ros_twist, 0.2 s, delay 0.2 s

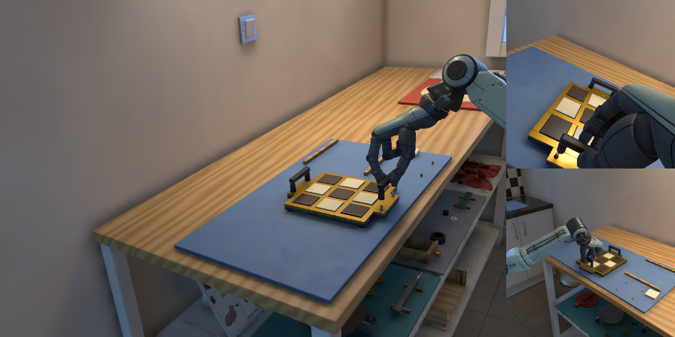R 486 -55 96, 0 27 -96, 100 2 0, 8, tips 20 43 148, 30 71 150, 8 70 150, -13 52 68. Camera 101 884 559, 58 -71 -39, -79 -60 -9

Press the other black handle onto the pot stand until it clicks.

twist: {linear: {x: 0.000, y: 0.000, z: 0.000}, angular: {x: 0.00, y: 0.00, z: 0.00}}
gripper: {position: 0.000}
thumb: {thumb_x: 0.000, thumb_y: 0.000, thumb_z: 0.000}
index: {index_x: 0.000, index_y: 0.000, index_z: 0.000}
middle: {middle_x: 0.000, middle_y: 0.000, middle_z: 0.000}
ring: {ring_x: 0.000, ring_y: 0.000, ring_z: 0.000}
